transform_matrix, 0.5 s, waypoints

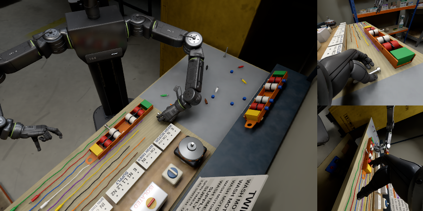R 513 -324 971, 41 25 -88, -27 95 14, 81, tips 12 -10 104, 20 87 105, 5 86 105, -8 33 55, -18 32 50. L 484 192 876, -47 -27 -84, -50 86 0, 22, tips 13 -22 105, 20 -57 105, 5 -56 105, -8 -34 55, -18 -33 50. Base. Camera 1046 -38 1748, -57 22 -79, 35 94 1
right matrix: -0.873 -0.268 0.407 0.513 -0.177 0.953 0.246 -0.324 -0.454 0.143 -0.880 0.971; gripper: 0.081; thumb: 0.012 -0.010 0.104; index: 0.020 0.087 0.105; middle: 0.005 0.086 0.105; ring: -0.008 0.033 0.055; little: -0.018 0.032 0.050
left matrix: -0.725 -0.503 -0.470 0.484 -0.423 0.864 -0.273 0.192 0.543 0.000 -0.839 0.876; gripper: 0.022; thumb: 0.013 -0.022 0.105; index: 0.020 -0.057 0.105; middle: 0.005 -0.056 0.105; ring: -0.008 -0.034 0.055; little: -0.018 -0.033 0.050
base: 0.000 0.000 0.000

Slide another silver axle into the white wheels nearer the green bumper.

right matrix: -0.894 -0.319 0.315 0.511 -0.264 0.943 0.205 -0.209 -0.362 0.100 -0.927 0.963; gripper: 0.048; thumb: 0.012 0.005 0.104; index: 0.020 0.064 0.105; middle: 0.005 0.062 0.105
left matrix: -0.739 -0.564 -0.370 0.486 -0.538 0.823 -0.180 0.253 0.406 0.066 -0.911 0.912; gripper: 0.025; thumb: 0.013 -0.021 0.105; middle: 0.005 -0.059 0.106
